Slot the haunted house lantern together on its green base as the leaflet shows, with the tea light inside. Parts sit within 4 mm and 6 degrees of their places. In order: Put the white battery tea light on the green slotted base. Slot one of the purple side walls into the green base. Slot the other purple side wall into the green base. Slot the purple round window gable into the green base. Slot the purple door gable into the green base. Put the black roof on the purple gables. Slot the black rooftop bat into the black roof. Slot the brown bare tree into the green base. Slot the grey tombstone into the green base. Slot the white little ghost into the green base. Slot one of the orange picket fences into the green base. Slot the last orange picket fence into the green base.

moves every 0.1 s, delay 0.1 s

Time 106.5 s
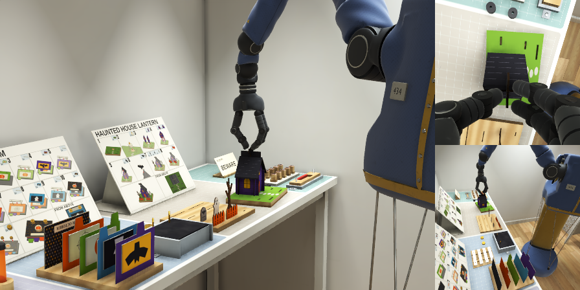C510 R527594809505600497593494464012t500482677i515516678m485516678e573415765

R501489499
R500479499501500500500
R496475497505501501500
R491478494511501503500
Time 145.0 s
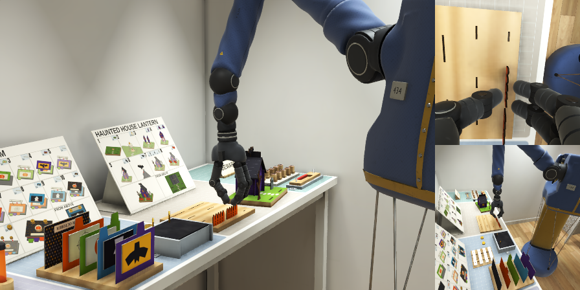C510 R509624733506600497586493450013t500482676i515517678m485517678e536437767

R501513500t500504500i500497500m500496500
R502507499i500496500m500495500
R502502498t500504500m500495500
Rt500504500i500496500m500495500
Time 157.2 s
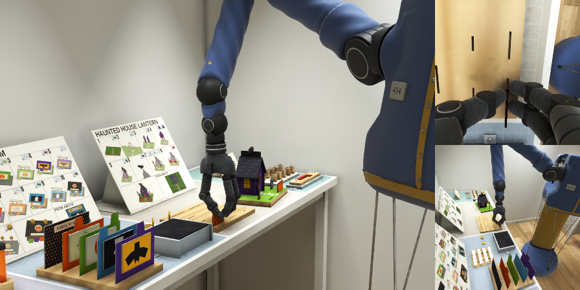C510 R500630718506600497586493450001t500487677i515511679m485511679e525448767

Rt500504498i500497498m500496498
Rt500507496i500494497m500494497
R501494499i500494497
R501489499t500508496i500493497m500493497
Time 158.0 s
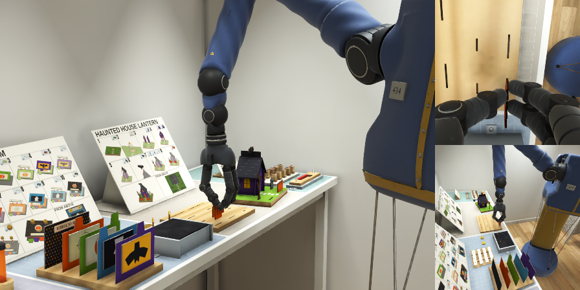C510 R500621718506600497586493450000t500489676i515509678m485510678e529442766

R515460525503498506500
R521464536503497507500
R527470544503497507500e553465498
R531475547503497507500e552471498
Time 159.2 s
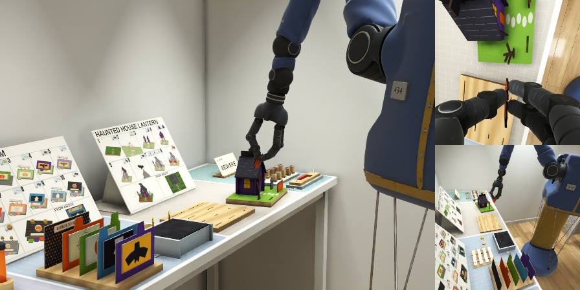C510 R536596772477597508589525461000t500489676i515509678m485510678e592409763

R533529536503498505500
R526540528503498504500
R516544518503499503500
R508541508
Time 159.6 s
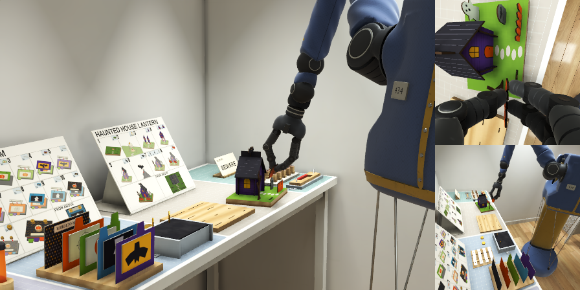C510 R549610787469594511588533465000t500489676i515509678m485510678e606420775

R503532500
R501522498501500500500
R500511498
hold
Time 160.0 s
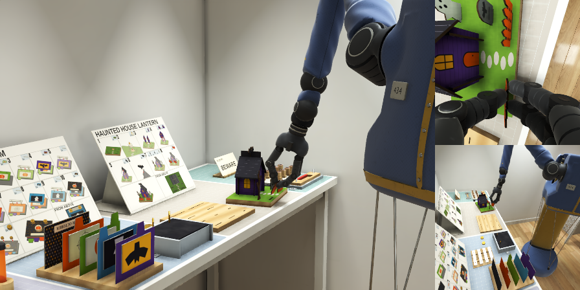C510 R550623789468594512587534465000t500489676i515509678m485510678e603433785

hold
hold
hold
R499499499
hold
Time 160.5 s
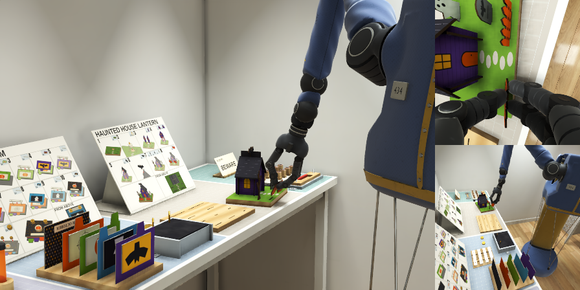C510 R550624788468594512587534465000t500489676i515509678m485510678e603435786

R499499499
hold
hold
hold
R500500498501500501500
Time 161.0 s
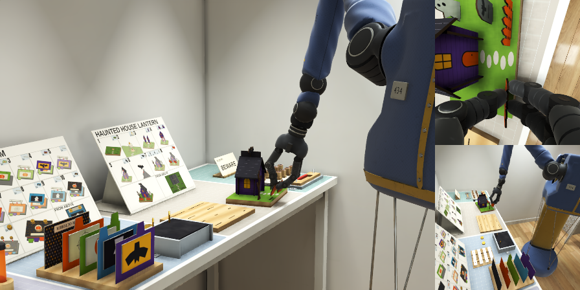C510 R550624788468594512587534465000t500489676i515509678m485510678e602435786

R500503498
R499505498
R499505499
R499504499
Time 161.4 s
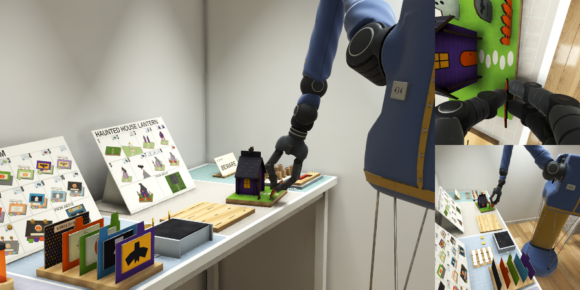C510 R549626788467594513587535466000t500489676i515509678m485510678e602436787

R499503499
R499502499
R500502500
R499501500
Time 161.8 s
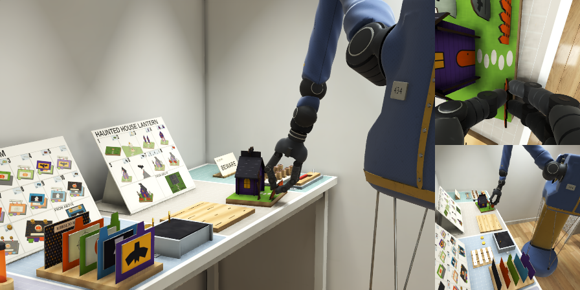C510 R549627788467594513587535466000t500489676i515509678m485510678e601438788

R497499500
R495498501
R495498501
R495499501
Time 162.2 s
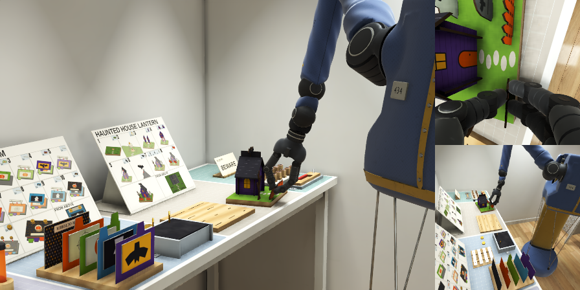C510 R548627789467594513587535466000t500488677i515509678m485510678e600439788

R495500501
R495502500
R496503500
R498502499
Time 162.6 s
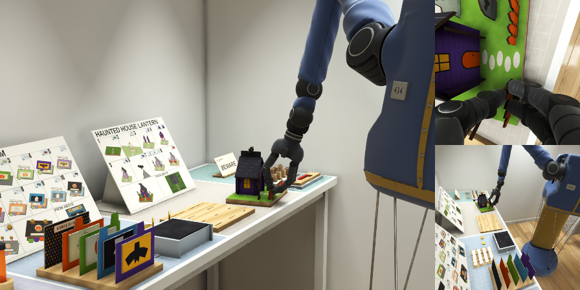C510 R546628789468594513587535466000t500488677i515509678m485510678e599439789

R499501499
Rt500509496i500494498
hold
Ri500495498m500494498
Rt500504498i500497499m500497499
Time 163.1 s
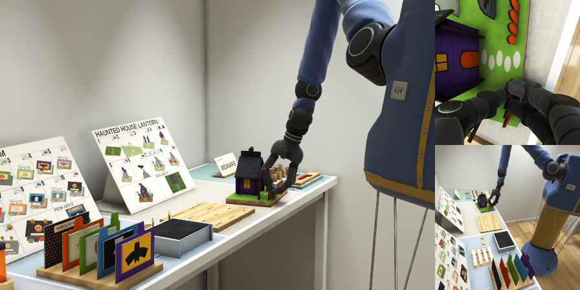C510 R546629790468594513587535466000t500488677i515510678m485510678e598440789

R499498499t500499500i500500499m500501500
Rt500498500i500501500m500502500
Rt500498500i500503500m500503500
Rt500497500i500504500m500504500
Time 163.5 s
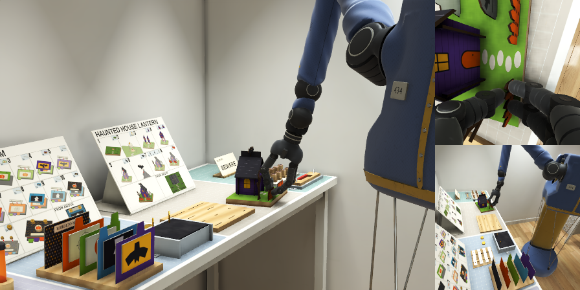C510 R546629790467594513587535466004t500485678i515511678m485511678e599440789

Rt500495499i500506500m500505500
Rt500497499
hold
hold
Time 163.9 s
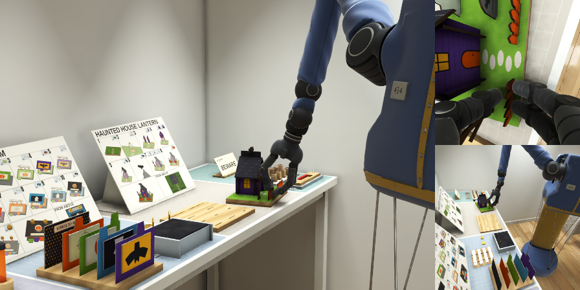C510 R546629790467594513587535466013t500481677i515516678m485516678e599440789

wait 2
R500498499
R500493499
R500485499t500499500i500501500m500501500e508492495
R501474499501500500500t500492500i500509500m500509500e511482489
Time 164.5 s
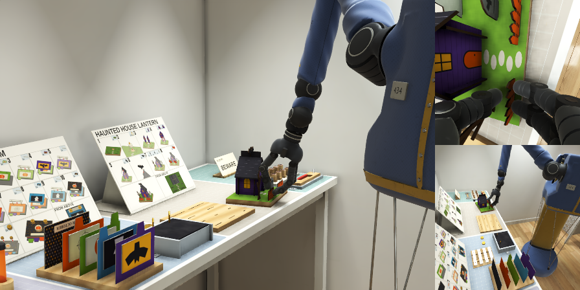C510 R546627790467594513587535466013t500481676i515517678m485517678e599439789

R501464499502500499500
R503458500506501497500i500507500
R506458501513502494500t500497500
R512458505514503492500
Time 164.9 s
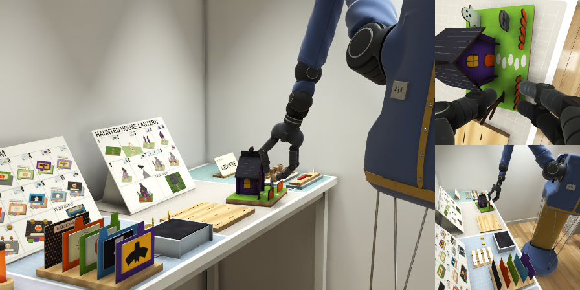C510 R547612790470593520588535467029t500474677i515525678m485525678e603426780

R520458509509503489500
R519466509504502491500
R512479504500501494500
R506490502
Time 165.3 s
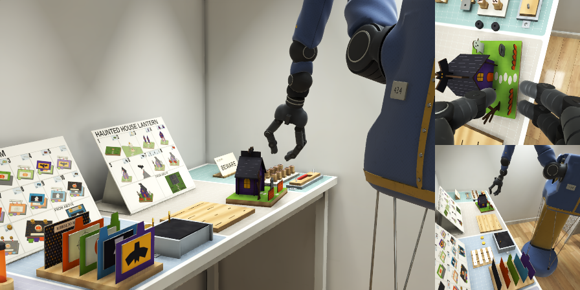C510 R554597793483594531591527468030t500473677i515526678m485526678e597409765

R503493502499500498500
R503492501498500498500
R503491499498501498500
R504491499499501498500
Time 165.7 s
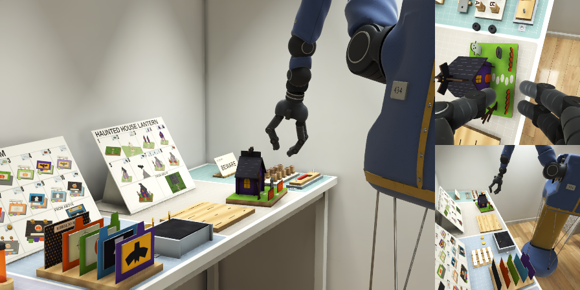C510 R555594794486595529592523467030t500473677i515526678m485526678e597406761

R504492500499500498500e474492488
R503492501498500498500e451489479
R502492501498500498500e441491475
R501493500499500498500e440495476
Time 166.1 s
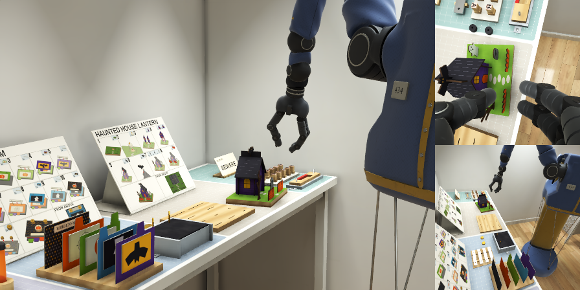C510 R557591795489596527592520466030t500473677i515526678m485526678e587401754

R502493500e440500477
R503493500e440504478
R503493500e447507481
R503493500e455509485
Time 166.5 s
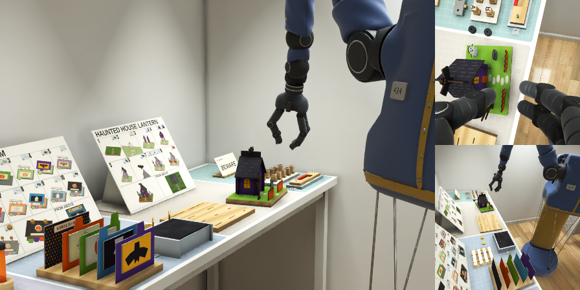C510 R558588795491596526592518466031t500473677i515526678m485526678e561399742

R503493501e461511488
Re476509495
hold
hold
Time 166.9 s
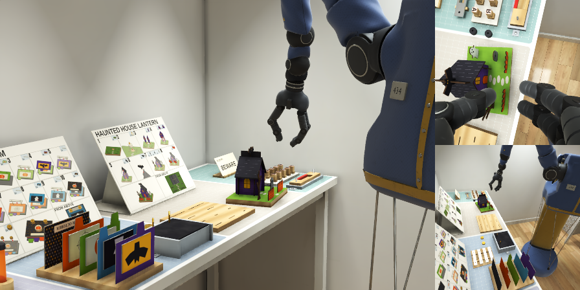C510 R558587795491596526592518466031t500473677i515526678m485526678e545402735

hold
hold
hold
hold
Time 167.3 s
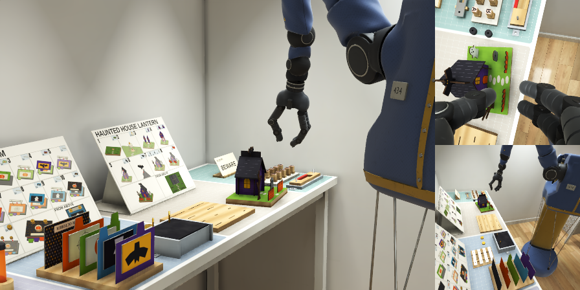C510 R558587795491596526592518466031t500473677i515526678m485526678e545402735

R502498499
hold
hold
R502499499
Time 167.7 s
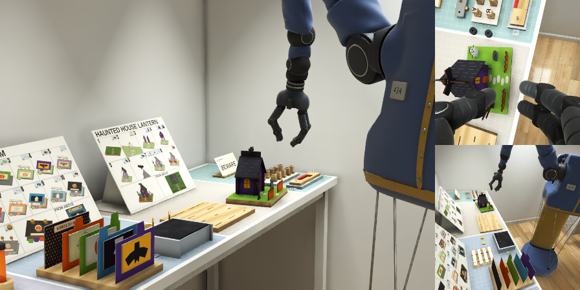C510 R558586795491596526592518466031t500473677i515526678m485526678e546402735

hold
hold
hold
hold
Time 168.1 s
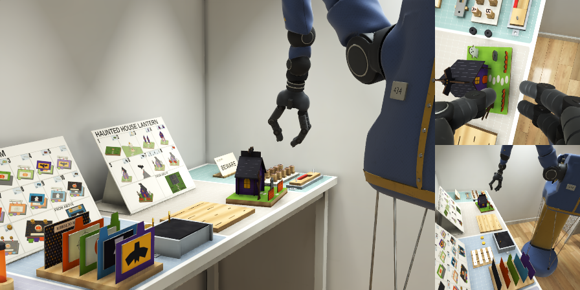C510 R558587795491596526592518466031t500473677i515526678m485526678e546402735

hold
hold
hold
hold
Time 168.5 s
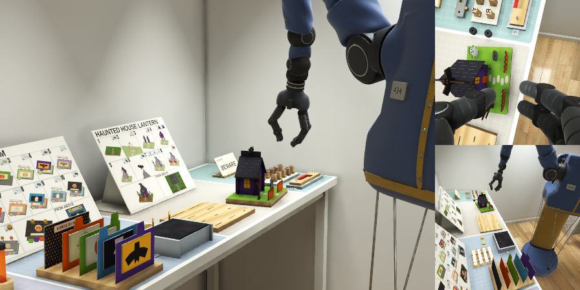C510 R558587795491596526592518466031t500473677i515526678m485526678e546402735

done
